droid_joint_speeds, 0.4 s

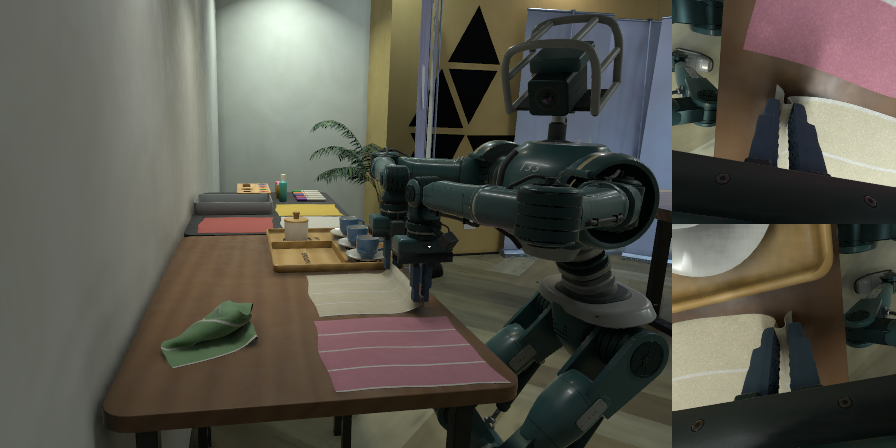R joints 91 36 -90 120 -89 90 -7, 367 -104 832, 0 -1 -100, -100 0 0, 10. L joints 94 40 -94 120 -88 88 -10, 373 123 833, -1 0 -100, 100 1 -1, 10. Torso joints 262. Base. Camera 721 1064 1185, -18 -96 -21, -98 18 2

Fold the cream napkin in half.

[0.10, -0.03, 0.09, -0.17, 0.14, 0.11, -0.13, 0.95, 0.10, -0.04, 0.09, -0.17, 0.14, 0.11, -0.12, 0.95, 0.000, 0.000, 0.000, 0.000]
